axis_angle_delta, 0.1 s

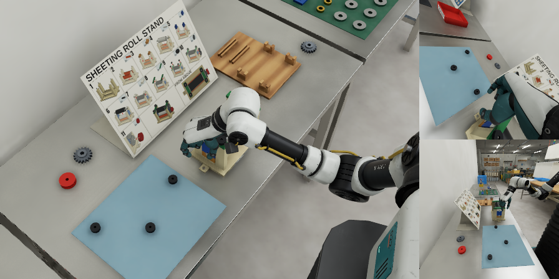R 490 -301 168, 0 1 -100, 98 21 0, 25, tips 15 19 124, 15 74 125, 7 44 74, -10 40 66, -21 39 60. Base. Camera 246 351 1233, 18 -54 -82, -95 -31 0

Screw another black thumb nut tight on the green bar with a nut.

position: 1.8 3.4 -1.2; rotation: 0.01 0.01 1.00 9.5; gripper: 2.5; thumb: 0.0 0.0 0.0; index: 0.0 0.0 0.0; middle: 0.0 0.0 0.0; ring: 0.0 0.0 0.0; little: -0.1 0.0 -0.1
base: 0.0 0.0 0.0
